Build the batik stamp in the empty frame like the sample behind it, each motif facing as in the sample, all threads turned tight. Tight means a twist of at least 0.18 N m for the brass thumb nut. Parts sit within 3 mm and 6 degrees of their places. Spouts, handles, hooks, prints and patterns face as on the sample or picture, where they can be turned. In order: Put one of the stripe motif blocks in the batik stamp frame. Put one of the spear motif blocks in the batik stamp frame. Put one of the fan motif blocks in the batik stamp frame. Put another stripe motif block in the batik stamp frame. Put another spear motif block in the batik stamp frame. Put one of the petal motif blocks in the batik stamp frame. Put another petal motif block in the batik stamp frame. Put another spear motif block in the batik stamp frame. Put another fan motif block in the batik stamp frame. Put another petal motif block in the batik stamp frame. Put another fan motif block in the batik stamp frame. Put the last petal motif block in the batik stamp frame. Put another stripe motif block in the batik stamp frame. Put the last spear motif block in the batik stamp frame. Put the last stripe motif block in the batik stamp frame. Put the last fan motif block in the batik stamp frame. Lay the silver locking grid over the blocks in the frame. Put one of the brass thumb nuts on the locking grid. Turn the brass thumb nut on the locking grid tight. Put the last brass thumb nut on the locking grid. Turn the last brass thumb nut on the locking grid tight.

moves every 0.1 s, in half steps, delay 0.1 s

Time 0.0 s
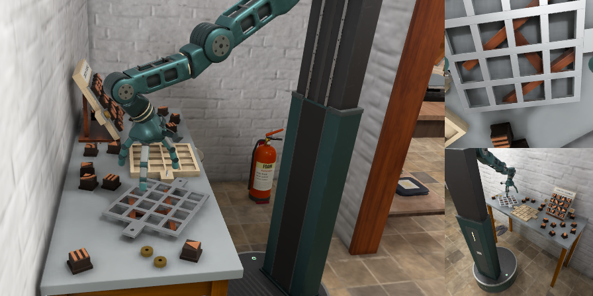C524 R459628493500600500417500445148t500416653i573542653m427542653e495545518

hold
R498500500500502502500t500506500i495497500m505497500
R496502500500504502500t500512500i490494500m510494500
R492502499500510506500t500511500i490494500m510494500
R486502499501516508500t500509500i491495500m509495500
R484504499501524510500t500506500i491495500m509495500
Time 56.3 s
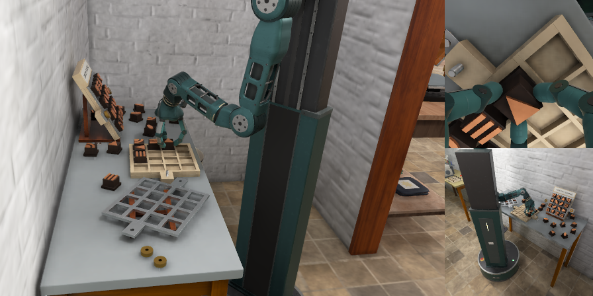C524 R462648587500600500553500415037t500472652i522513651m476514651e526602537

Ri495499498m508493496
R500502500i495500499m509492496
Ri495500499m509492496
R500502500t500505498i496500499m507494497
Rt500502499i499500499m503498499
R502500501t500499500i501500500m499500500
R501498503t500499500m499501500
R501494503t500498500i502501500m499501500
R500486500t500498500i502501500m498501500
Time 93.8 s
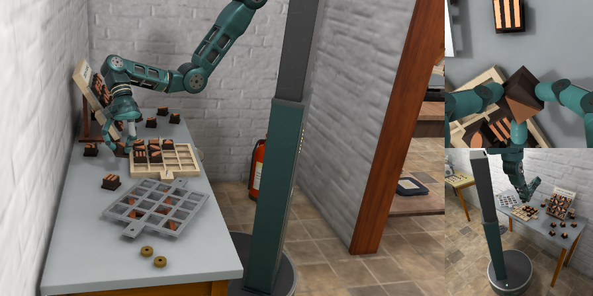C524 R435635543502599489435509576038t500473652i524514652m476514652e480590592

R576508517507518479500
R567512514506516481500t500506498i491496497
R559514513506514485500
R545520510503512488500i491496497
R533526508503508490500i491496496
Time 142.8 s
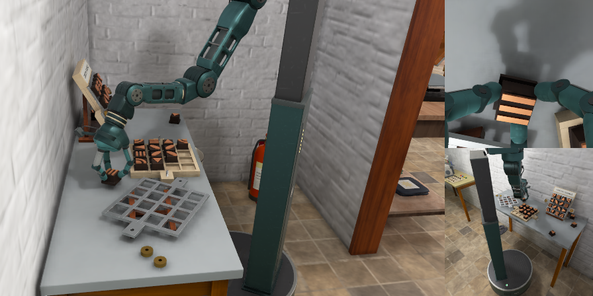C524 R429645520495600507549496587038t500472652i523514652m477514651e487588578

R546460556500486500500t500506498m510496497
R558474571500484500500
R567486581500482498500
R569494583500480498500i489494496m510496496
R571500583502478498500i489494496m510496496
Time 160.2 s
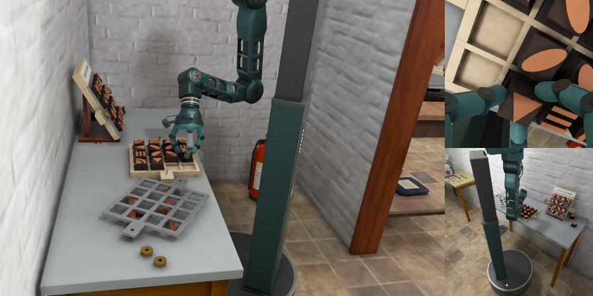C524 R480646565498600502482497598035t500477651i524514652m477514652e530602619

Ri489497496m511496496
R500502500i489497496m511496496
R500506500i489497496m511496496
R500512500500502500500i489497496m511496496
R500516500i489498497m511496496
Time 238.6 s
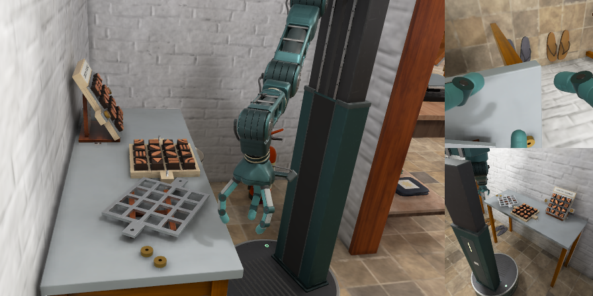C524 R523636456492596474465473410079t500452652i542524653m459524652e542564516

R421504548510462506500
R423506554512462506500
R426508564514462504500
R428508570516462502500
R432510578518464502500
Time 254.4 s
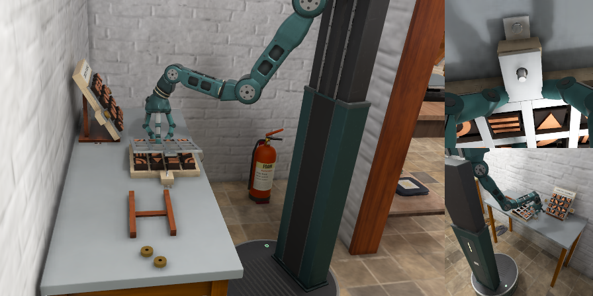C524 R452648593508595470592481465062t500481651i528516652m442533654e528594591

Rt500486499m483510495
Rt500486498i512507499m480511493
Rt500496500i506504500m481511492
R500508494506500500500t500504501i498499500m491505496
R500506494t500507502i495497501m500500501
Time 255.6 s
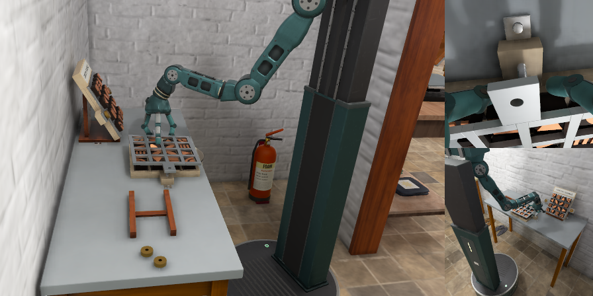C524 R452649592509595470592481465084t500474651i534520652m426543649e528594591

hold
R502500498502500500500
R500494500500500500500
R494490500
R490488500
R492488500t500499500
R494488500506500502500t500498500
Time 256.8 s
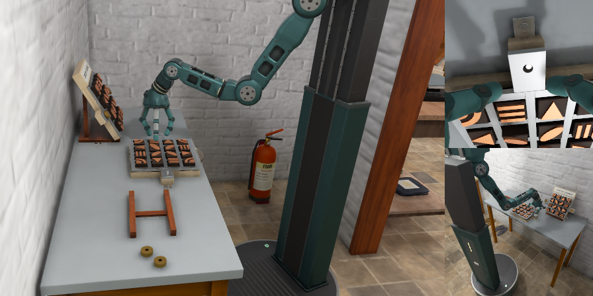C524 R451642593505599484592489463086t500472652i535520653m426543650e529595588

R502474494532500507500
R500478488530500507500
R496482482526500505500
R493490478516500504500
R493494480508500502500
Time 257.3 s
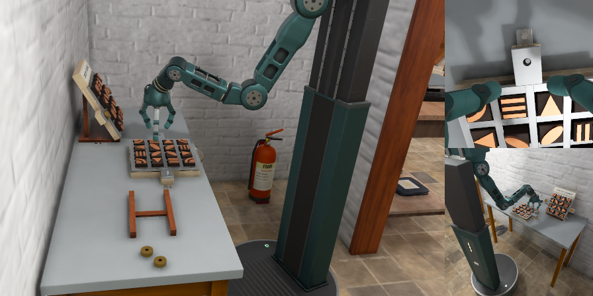C524 R450636591499599511592506462087t500471652i535520652m426543650e531596582

R494498486
R496500490
hold
hold
hold
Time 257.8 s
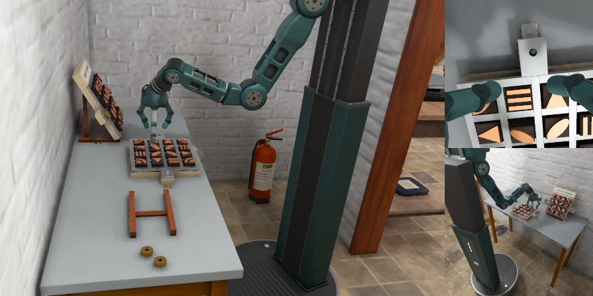C524 R449636588498599515592508462087t500471652i535520652m426543650e530595580

R500500504
R500500510
R501502522
R503506530
R501510534
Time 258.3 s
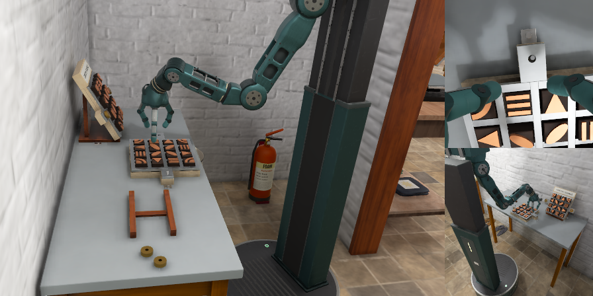C524 R449636591498599514592508462087t500471652i535520652m426543650e531595581

R499512534
R499514526
R500514514
R500510504
R500508498
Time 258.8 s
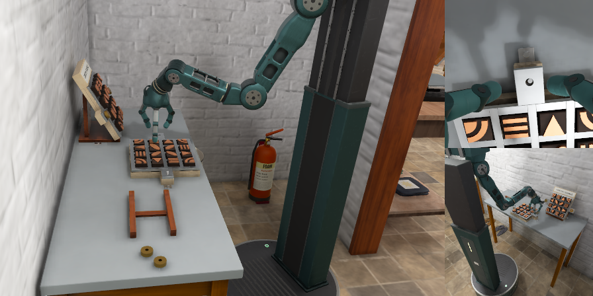C524 R449639597498599514592507462087t500471652i535520652m426543650e531596584

R502506494
R502506494
R502504494m499500499
R502504494
R500502494
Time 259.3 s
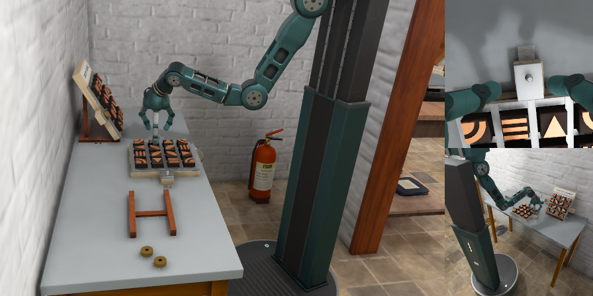C524 R449641596498599514592507462087t500471652i535520652m426542650e532596583

R500502496
hold
hold
hold
R500494500t500497500i496498500m512493503
R500490500m517490503
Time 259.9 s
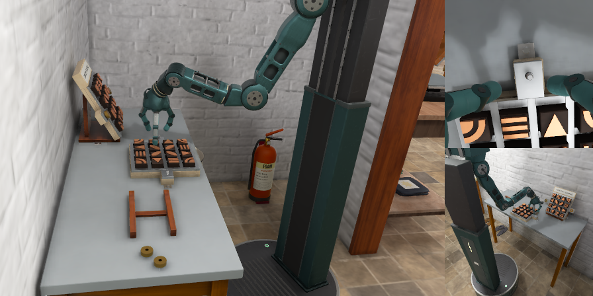C524 R449641596498599514592508462087t500471652i535520652m426543649e532596583

R500486496t500498500i496497500m517490503
R502488490i496497500m514492501
R503492472498498500500i496498500m512493501
R505496450496498498500i497498500m511494500
R506498426492498498500m511494500
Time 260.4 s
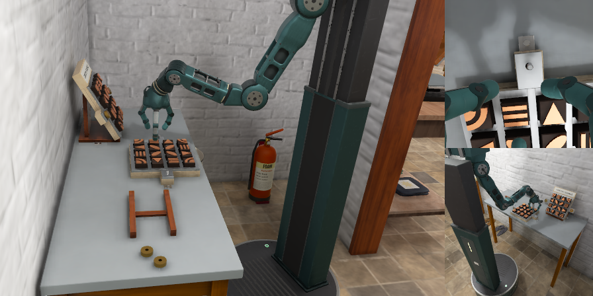C524 R450638592498599513593507463066t500468652i529517652m449529652e532596582

R508500408490498498500m510494500
R509500398490498498500m511494500
R509500396490498498500m510494500
R510500404490496498500m510494500
R508500416490498498500
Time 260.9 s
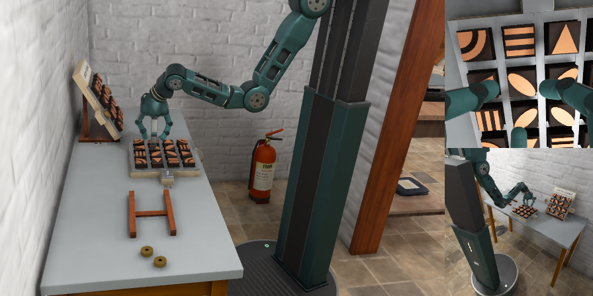C524 R452638567499600506593503464054t500468652i528516652m464521652e531595576

R506500434492498498500t500506498i492495497m506497498
R503500448494498498500t500500501i499500500m501499500
R503500466t500500501i499500500m501499500
R501500478t500497501i504502501m502499501
R502500490498500500500i502501501
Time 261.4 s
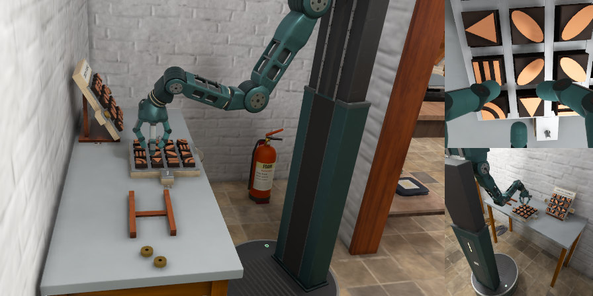C524 R453638553500600501594500466047t500469653i526515652m470517652e530594570

hold
hold
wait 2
B500500501
B504500508
B510500520
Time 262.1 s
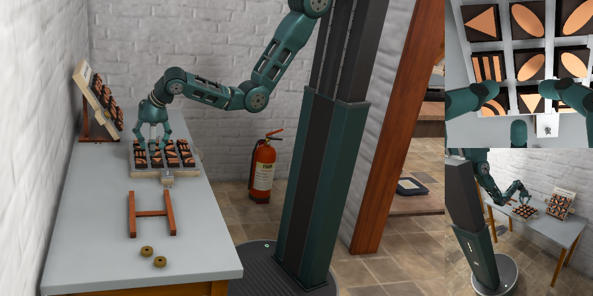C524 R453638552500600500594500466047t500468652i527516653m472516652e530594570

B517501536
B524501550
R498502494 B530502561
B534502568
B536502575
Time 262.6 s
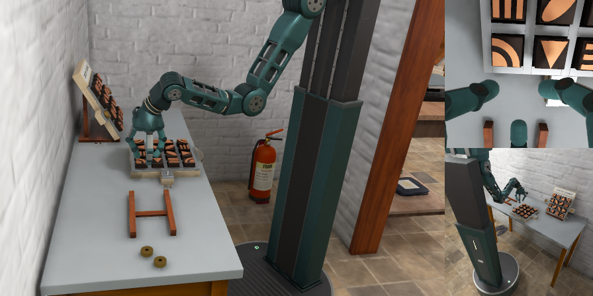C524 R453638530500600500598500479047t500468652i527516653m472516652e526594558

R500500498 B538503577
B538503578
B536503573
B532502565
B528502556
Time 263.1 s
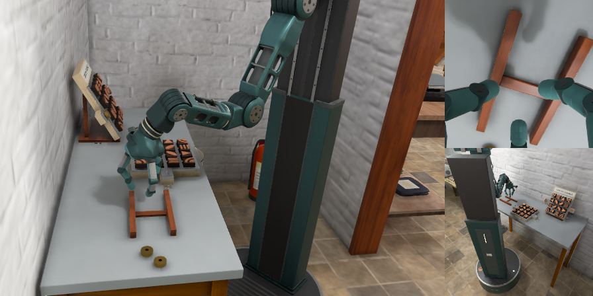C524 R460638485500600500600500506047t500468652i527516653m472516652e523594532

B522501545
B515501531
R500498504 B508501516
R499498506
hold
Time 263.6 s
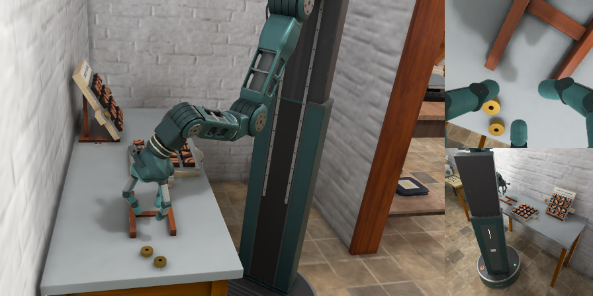C524 R468638462500600500598500520047t500468652i527516653m472516652e524594518

hold
hold
hold
R502500492
R506500485
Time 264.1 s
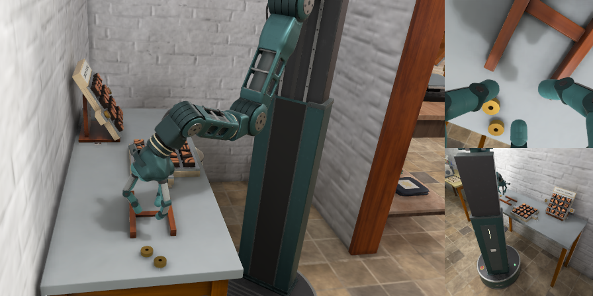C524 R468638463500600500598500520047t500468652i527516653m472516652e524594519

R512500472500502500500
R518500457
R525500441500502500500
R532500426500504500500
R534506422500504500500
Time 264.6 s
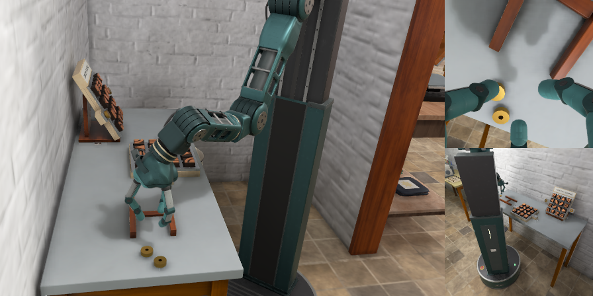C524 R472638455500600500598500519047t500468652i527516653m472516652e524591513

R532514426500504500500
R525528441
R516538456500502500500
R511542474
R505538487
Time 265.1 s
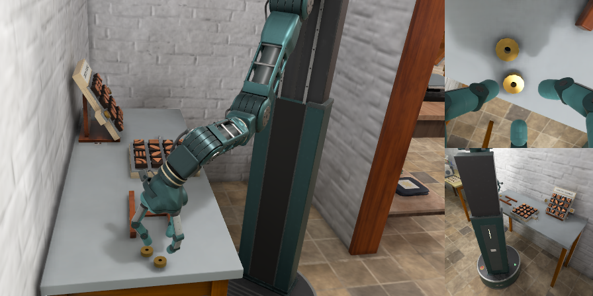C524 R479643438500600501599500516047t500468652i527516653m472516652e524584500

R502530497
R501518498
hold
R500502500
hold
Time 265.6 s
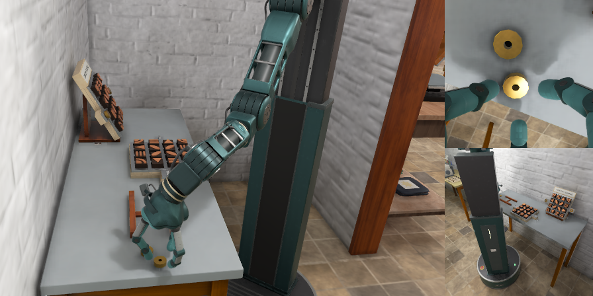C524 R479650436500600501599500516047t500468652i527516653m472516652e523582498

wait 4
R499500502
hold
hold
hold
R495500501
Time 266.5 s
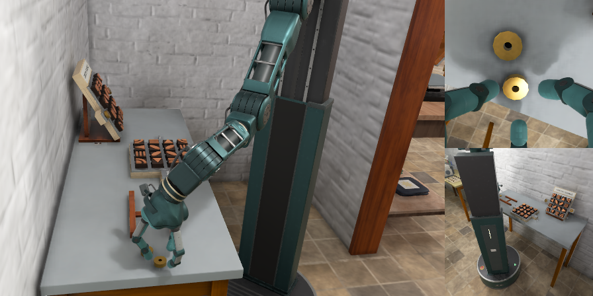C524 R479650436500600501599500516047t500468652i527516653m472516652e523582498

R491500504
R488500505497500501500
hold
R496500502
hold
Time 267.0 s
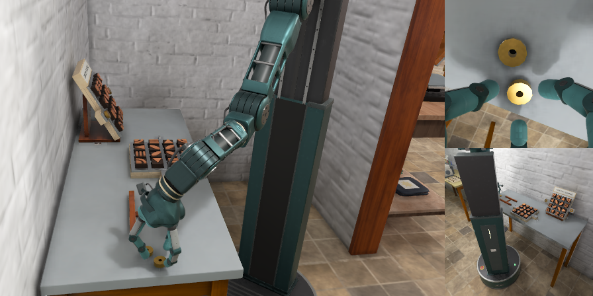C524 R477650437500600499599500516047t500468652i527516653m472516652e523583499

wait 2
R500508500t500506500i495497500m505497500
R500516500t500510500m509495500
R500520500t500505500i495497500
R500520500t500505500i495497500m504497500
R501516498t500501499i498499499
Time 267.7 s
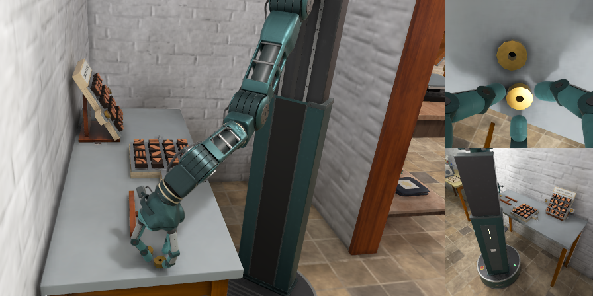C524 R477653437500600499599500516033t500476653i523513653m479512653e522582499

R501510498t500506499i494497498m505497498
R500506500t500502500i498499500m501499500
Rt500503499i495497498m504497498
Rt500506497i491495496m509495496
Rt500509496i488493494m513493494
Rt500508497i489494495m511494495
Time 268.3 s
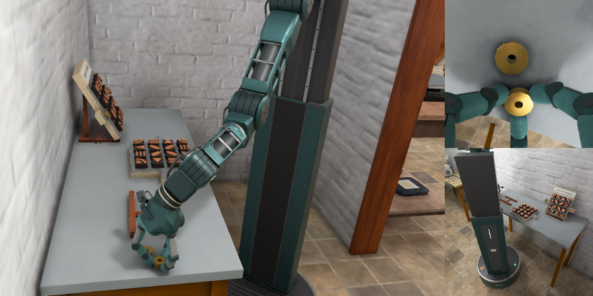C524 R477655437500600499599500516024t500480651i518510651m483510651e522582498

Rt500508497m511494495
Rm510494495
hold
R500496500
R500488500
R500472500
R500454500m509494495
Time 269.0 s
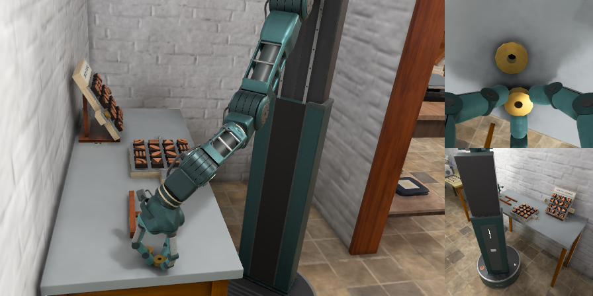C524 R477654437500600499599500516023t500480652i517510651m483510651e522582498

R500442507
R499440522500502500500
R496448546
R492460574501502498500
R491474594503504499500
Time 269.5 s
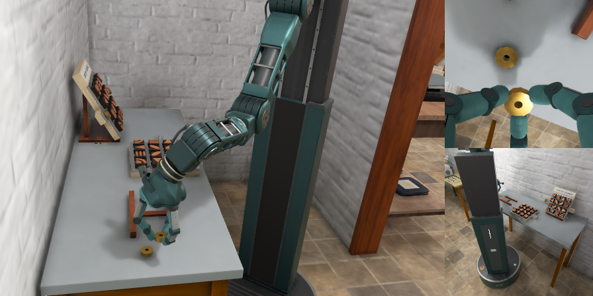C524 R477640443500600499599501515023t500480652i517510651m483510651e524586504

R490484605
R490492608500504500500
R489498610500504500500
R489500610
R489500610501504498500
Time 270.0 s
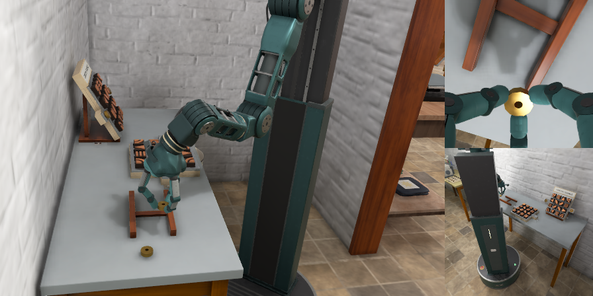C524 R474637471500600499599500512023t500480652i517510651m483510651e528597523

R491500611
R489500610502504501500
R490502608502504501500
R490500608502504501500i491494496m509494496
R490500608500504500500
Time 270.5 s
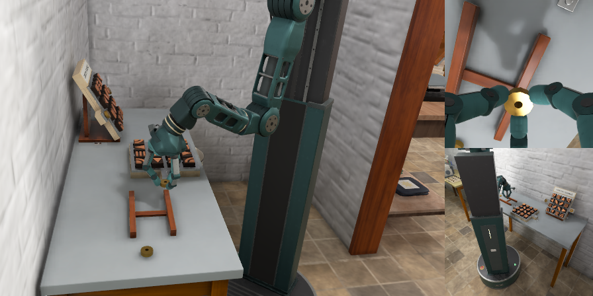C524 R472638499500600499600500508023t500480652i517510651m483510651e536602540

R490500608500504500500i491494496m508494496
R491500599i491494495m509493495
R493500588502502501500i491493495m509493495
R493500572502502501500i491493495m509493495
R495500557i491494496m509493496
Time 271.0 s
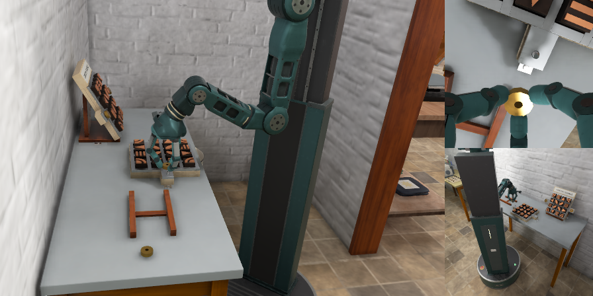C524 R470638524500600499600500506023t500480652i517510651m483510651e544603548

R495498541502502501500i491494496m508493496
R498500527i491494496m508493496
R500500516i491493495m509493495
Ri491493495m509493495
Ri491493495m508493495
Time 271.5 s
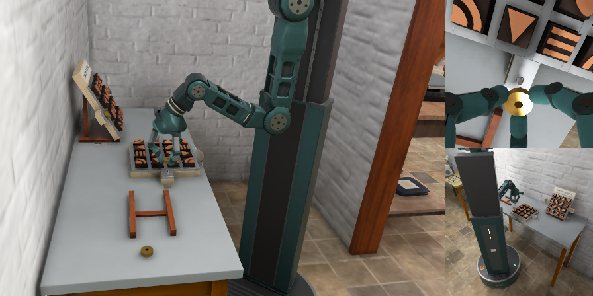C524 R469637533500600500600500505023t500480652i518510651m483510652e546603549

Ri491493495m508493495
Ri491493496m508493496
R500508500i491493496m508493496
R501520503i491493496m508493496
R501528503i491493495m508493495
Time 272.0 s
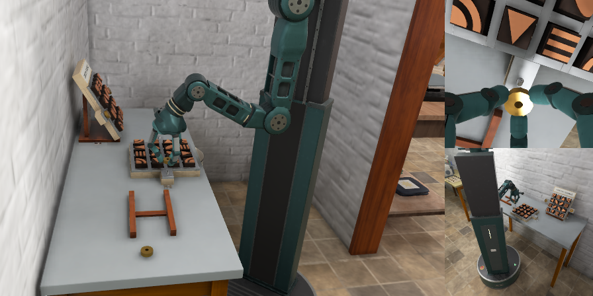C524 R469638533500600500600500505023t500480652i517510652m483510651e547603549

R501530503i491493495m508493495
R500526500i491493495m508493496
R500520500i491493495m508493496
R499512497i491493495m508493496
R498506499i491493495m508493496
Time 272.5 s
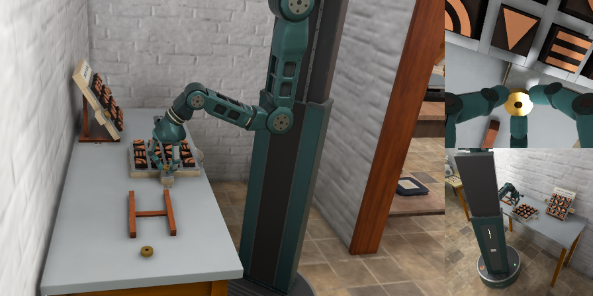C524 R469645533500600500600500505023t500480652i517510651m483510651e549603550

R499502497i491493495m508493496
R502502497i491493495m508493496
R504500498i491493495m508493496
R504500500i491493495m508493496
R502500504t500508496i491493495m507493496
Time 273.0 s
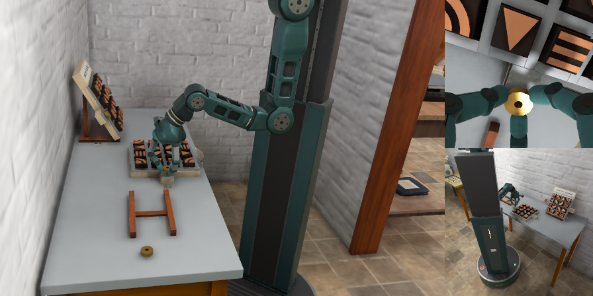C524 R469645533499600500600501505023t500480652i517510651m483510651e549603550

R501500503i491493496m507493496
R499500502i492493496m508493496
R499502497i492493496m508492496
Ri491493495m507492496
Ri491493496m508492496
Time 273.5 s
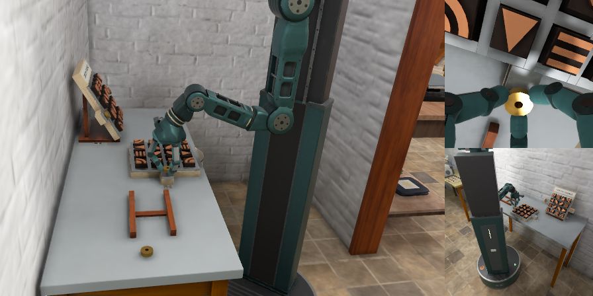C524 R469646533500600500600500505023t500480651i518510651m483510652e549603550

Ri491493496m507492496
Ri491493496m507492496
Ri491492495m507492496
R501502498i491492495m507492496
R500506500i491492495m507492496
R498506499499522497500i491492495m507492496
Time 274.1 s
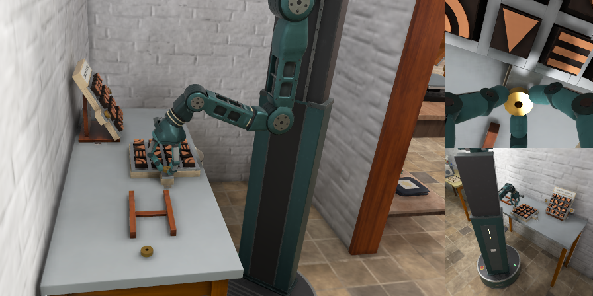C524 R469646533500600500600500505023t500480651i518510652m483510652e549603550

R498504499499558497500i491492495m507492496
R498504499500588500500i492493495m507492496
R498504499502598501500i492493496m507492496
R498502499502600501500i492493496m507492496
R498502499500600500500i492493496m507492496
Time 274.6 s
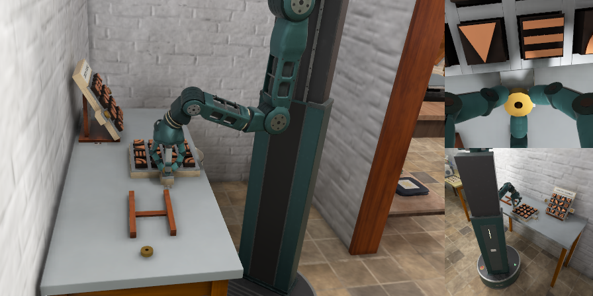C524 R469647533500600499589500455023t500480651i517510651m483510652e544603549

R498502499500602500500i492492496m507492496
R498502499501600498500i492492496m507492496
R498502499501580498500i492492496m507492496
R500502500501542498500i492492496m507492496
Ri492492496m507492496
